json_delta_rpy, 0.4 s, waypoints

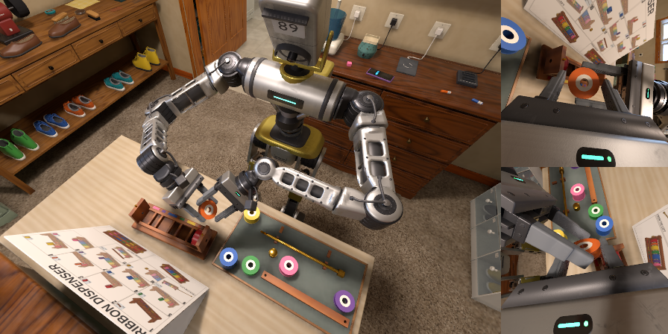R 470 -72 162, 0 71 -71, 100 0 0, 54. L 469 -63 168, 65 -54 -53, 0 -71 71, 68. Base. Camera 688 178 799, -53 -27 -81, -47 88 1

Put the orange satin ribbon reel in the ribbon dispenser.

{"right": {"position": {"x": -0.1, "y": -0.1, "z": 0.3}, "grip": 0.41}, "left": {"position": {"x": -0.4, "y": 15.3, "z": 15.0}, "rotation": {"roll": 0.0, "pitch": 0.1, "yaw": 0.0}}}
